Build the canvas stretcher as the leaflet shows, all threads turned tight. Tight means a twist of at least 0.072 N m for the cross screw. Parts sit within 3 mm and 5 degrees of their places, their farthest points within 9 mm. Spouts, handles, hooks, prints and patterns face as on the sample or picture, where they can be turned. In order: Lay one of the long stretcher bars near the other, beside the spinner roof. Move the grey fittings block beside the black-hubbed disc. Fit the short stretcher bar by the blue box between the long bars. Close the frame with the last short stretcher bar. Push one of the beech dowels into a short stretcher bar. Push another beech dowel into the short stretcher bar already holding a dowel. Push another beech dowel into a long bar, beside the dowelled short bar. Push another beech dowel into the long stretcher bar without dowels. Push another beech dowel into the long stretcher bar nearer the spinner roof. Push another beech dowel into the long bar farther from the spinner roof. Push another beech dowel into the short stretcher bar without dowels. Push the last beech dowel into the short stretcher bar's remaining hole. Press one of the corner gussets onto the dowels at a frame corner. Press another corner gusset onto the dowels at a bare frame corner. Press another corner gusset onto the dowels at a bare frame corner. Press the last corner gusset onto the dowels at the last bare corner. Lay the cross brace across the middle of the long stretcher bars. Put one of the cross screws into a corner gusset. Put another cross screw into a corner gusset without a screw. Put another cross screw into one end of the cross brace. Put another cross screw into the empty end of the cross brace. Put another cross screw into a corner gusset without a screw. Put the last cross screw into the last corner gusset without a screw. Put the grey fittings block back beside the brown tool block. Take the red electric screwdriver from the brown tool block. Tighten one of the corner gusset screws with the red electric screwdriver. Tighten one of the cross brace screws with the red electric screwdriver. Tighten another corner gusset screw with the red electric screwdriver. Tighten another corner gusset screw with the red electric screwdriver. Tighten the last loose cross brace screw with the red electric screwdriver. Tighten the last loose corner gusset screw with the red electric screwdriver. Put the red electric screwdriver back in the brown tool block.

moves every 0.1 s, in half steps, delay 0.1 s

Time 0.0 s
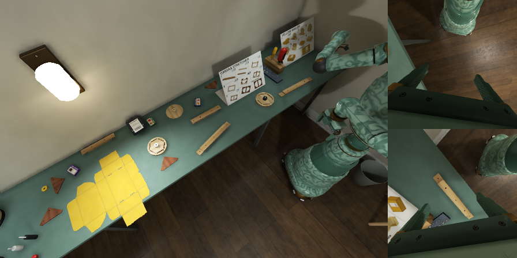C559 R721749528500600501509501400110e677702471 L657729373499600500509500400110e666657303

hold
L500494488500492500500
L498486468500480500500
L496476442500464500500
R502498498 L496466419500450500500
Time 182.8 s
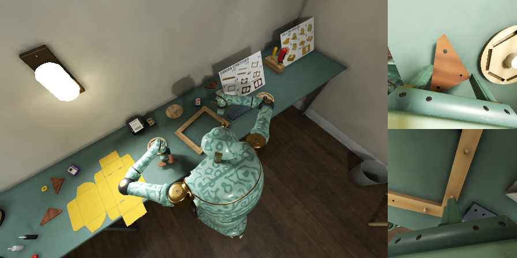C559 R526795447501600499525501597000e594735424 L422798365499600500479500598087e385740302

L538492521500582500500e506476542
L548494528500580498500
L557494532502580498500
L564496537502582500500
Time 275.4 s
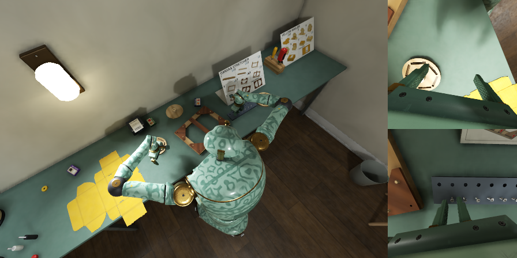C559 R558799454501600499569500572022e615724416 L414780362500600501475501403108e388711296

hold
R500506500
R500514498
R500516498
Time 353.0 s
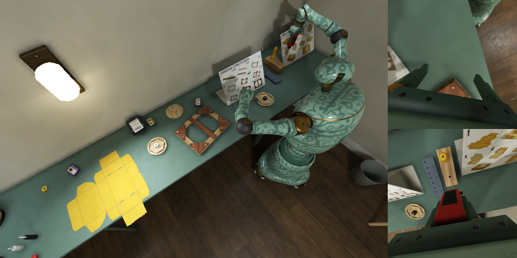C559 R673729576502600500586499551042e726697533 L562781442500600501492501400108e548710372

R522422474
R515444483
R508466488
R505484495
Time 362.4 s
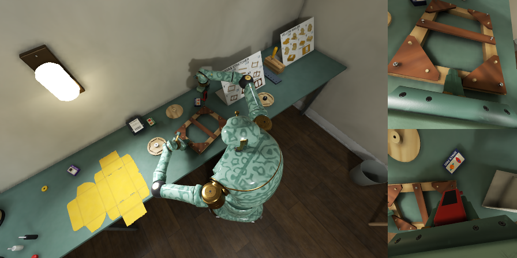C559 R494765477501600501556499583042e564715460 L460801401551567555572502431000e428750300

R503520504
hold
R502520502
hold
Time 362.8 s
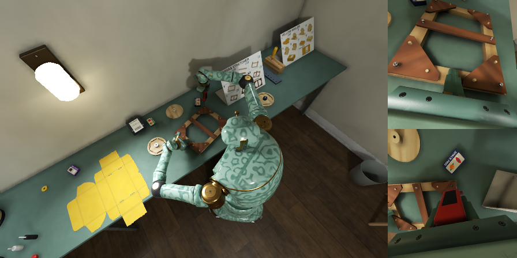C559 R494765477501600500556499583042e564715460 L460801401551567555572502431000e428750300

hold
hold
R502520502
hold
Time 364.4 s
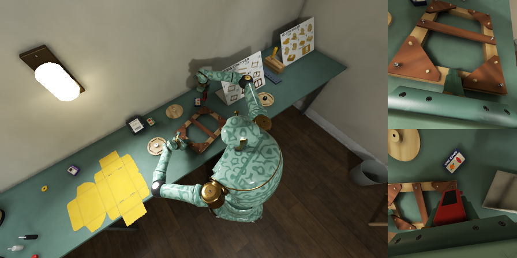C559 R494766477501600500555499584042e564715460 L460801401551567555572502431000e428750300

R500496500
R500492502500500500500
R500488500 L502506498
R500488500
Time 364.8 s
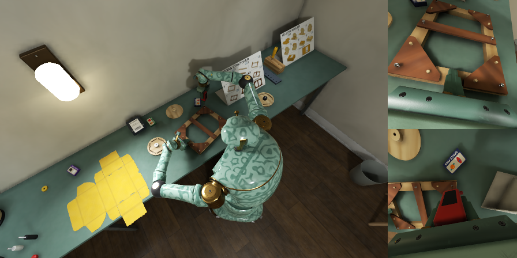C559 R494766477501600500554499584042e564715460 L460801401551566555572502431000e428750300

hold
hold
hold
R500502498502494500500
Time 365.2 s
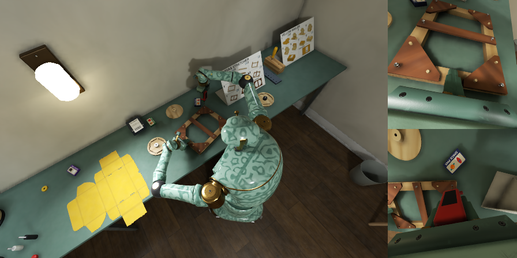C559 R494764478501600500554499584042e564715460 L460801401551566555572502431000e428750300

R500508498500490500500
hold
R500498500
R500490500
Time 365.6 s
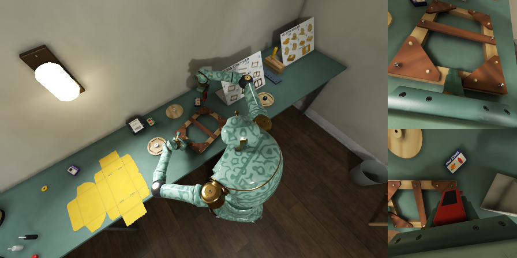C559 R494765477502600500550499587042e564715460 L460801401551566555572502431000e428750300

R500486500
hold
hold
hold
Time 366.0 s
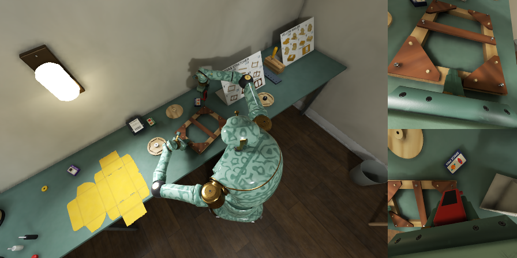C559 R494764478501600500550499586042e564714460 L460801401551566555572502431000e428750300

R492482487
R479468473
R454470449
R434484429
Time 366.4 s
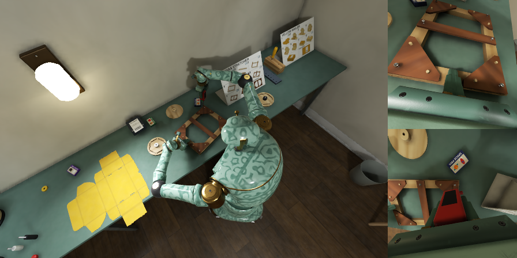C559 R491760474501600501550499586042e562713459 L460801401551566555572502431000e428750300

R422492417
R422494415
R429494421
R439494432
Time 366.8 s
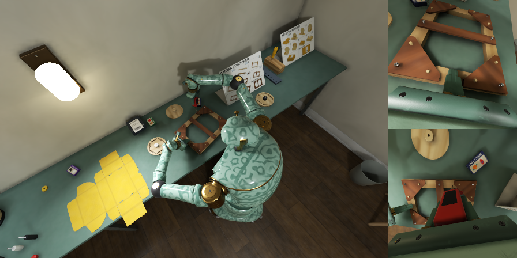C559 R475759457502600501550498586042e548711455 L460801401551566555572502431000e428750300

R457496453
R475496472
R490498488
R497498496
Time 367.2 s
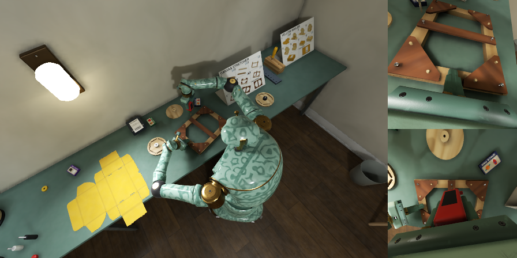C559 R467759449502600501550498586042e538711451 L460801401551566555572502431000e428750300

hold
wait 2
R502508500
R502518498
R500520498
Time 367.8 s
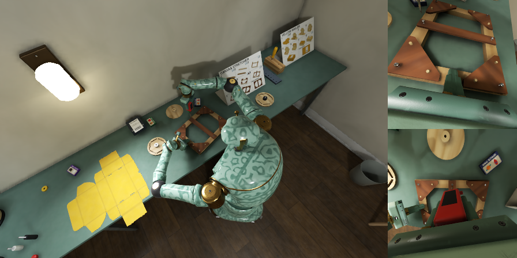C559 R467759449501600501550499586042e538711451 L460801401551566555572502431000e428750300

R500512500
R500510500
R502508500
hold
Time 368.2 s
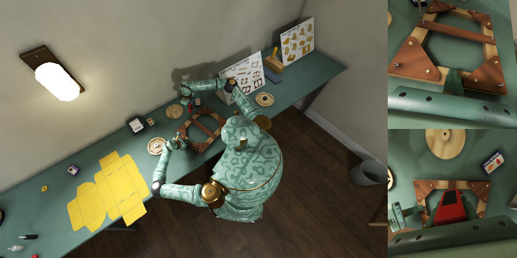C559 R466763449501600501550499586042e538714451 L460801401551566555572502431000e428750300

hold
R500498500
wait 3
R500502500
R500508500
R500514500
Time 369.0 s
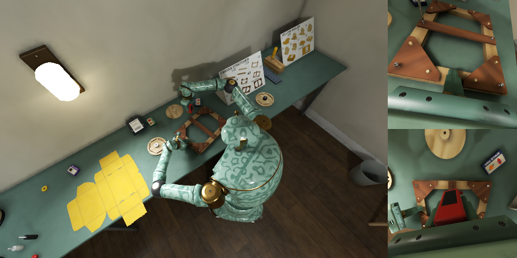C559 R467764449502600501550499586042e538714451 L460801401551566555572502431000e428750300

R500518502
R500520502
hold
hold
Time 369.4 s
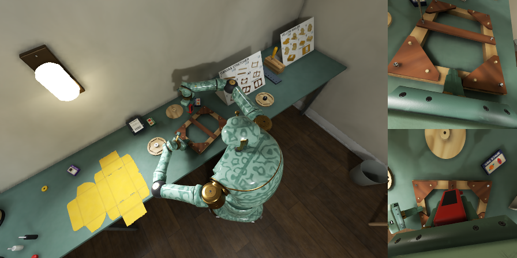C559 R467764448501600501550499586042e538714452 L460801401551566555572502431000e428750300

hold
hold
R498520502
hold
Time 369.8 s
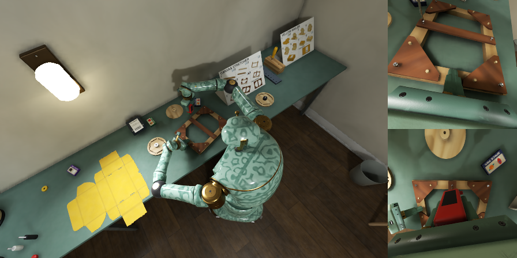C559 R467765448501600501550498586042e538714452 L460801401551566555572502431000e428750300

hold
R500520502
hold
hold
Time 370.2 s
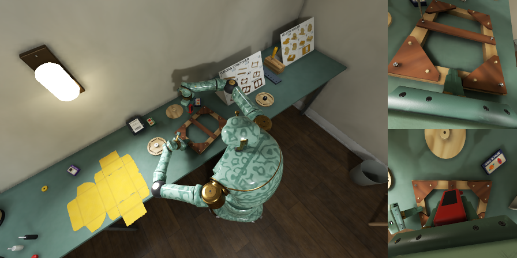C559 R467765448501600501550498586042e538715451 L460801401551566555572502431000e428750300

R499520504500502500500
hold
hold
R500520502
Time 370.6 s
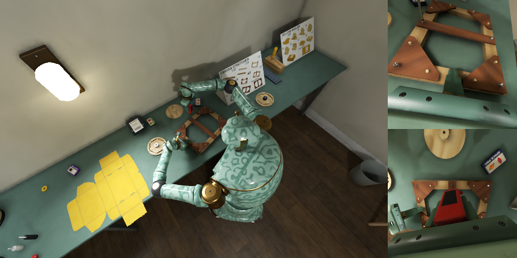C559 R467765449502600501551499586042e538715451 L460801401551566555572502431000e428750300

hold
hold
hold
hold
